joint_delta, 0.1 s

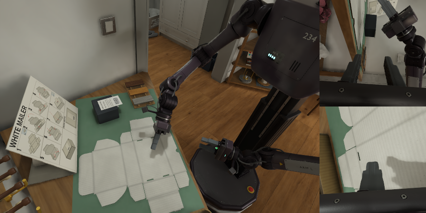R joints 19 30 -34 86 -36 -28 -73, 577 -91 851, 53 46 -72, -28 -70 -65, 0. L joints 4 35 -78 86 35 27 -61, 355 -21 834, 66 -75 0, 0 0 100, 40. Torso joints 808. Base. Camera 790 290 1529, -36 -61 -70, -89 46 6

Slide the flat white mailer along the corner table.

R501502503507494495506501 L502506497512500493499500 T475 B500500500
